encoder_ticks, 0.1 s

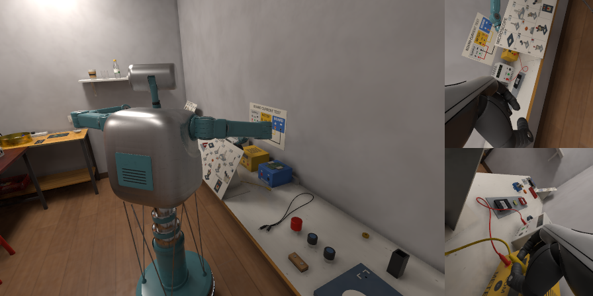R joints 83 52 -96 88 69 -30 -1, 595 -254 116, 20 -9 -98, 72 69 8, 0, tips 18 35 106, 19 56 108, 7 45 63. L joints 94 88 -88 105 115 -55 -70, 459 401 254, 32 10 -94, -29 96 0, 9, tips 18 -30 106, 18 -64 108, 6 -44 74. Torso joints 307. Base. Camera -767 -606 698, 88 31 -36, 32 -95 -4
2987,2638,953,3052,2837,1709,2037,0,18,35,106,19,56,108,7,45,63,3121,3050,1050,3246,3352,1420,1247,9,18,-30,106,18,-64,108,6,-44,74,307,0,0,2048

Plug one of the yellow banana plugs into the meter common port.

2984,2634,955,3049,2830,1711,2041,0,19,41,104,20,50,104,7,44,63,3120,3050,1049,3245,3353,1421,1246,9,18,-30,106,18,-63,108,7,-44,74,307,0,0,2048
